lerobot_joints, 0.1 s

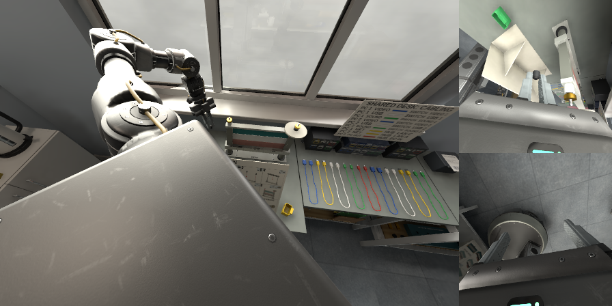R joints 14 48 -117 80 7 -31 149, 59 -401 654, 0 0 -100, -71 -71 1, 110. L joints 70 90 -94 93 -62 28 7, 323 554 1046, 3 -49 -87, 100 7 0, 14. Torso joints 927. Base. Head 55 57. Camera 90 58 1610, 32 45 -83, 82 -58 0
{"right_j1.pos": 13.9, "right_j2.pos": 47.7, "right_j3.pos": -117.1, "right_j4.pos": 80.1, "right_j5.pos": 7.2, "right_j6.pos": -31.1, "right_j7.pos": 149.2, "right_grip.pos": 100, "left_j1.pos": 69.5, "left_j2.pos": 89.9, "left_j3.pos": -93.6, "left_j4.pos": 92.6, "left_j5.pos": -62.5, "left_j6.pos": 28.5, "left_j7.pos": 7.1, "left_grip.pos": 13, "t1.pos": 927.0, "forward.pos": 0.0, "left.pos": 0.0, "turn_left.pos": 0.0, "pan.pos": 54.9, "tilt.pos": 56.6}

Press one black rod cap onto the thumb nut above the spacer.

{"right_j1.pos": 13.9, "right_j2.pos": 47.7, "right_j3.pos": -117.1, "right_j4.pos": 80.1, "right_j5.pos": 7.2, "right_j6.pos": -31.1, "right_j7.pos": 149.2, "right_grip.pos": 100, "left_j1.pos": 73.1, "left_j2.pos": 88.5, "left_j3.pos": -88.7, "left_j4.pos": 94.3, "left_j5.pos": -65.8, "left_j6.pos": 27.0, "left_j7.pos": 17.8, "left_grip.pos": 0, "t1.pos": 927.0, "forward.pos": 0.0, "left.pos": 0.0, "turn_left.pos": 0.0, "pan.pos": 54.8, "tilt.pos": 56.6}
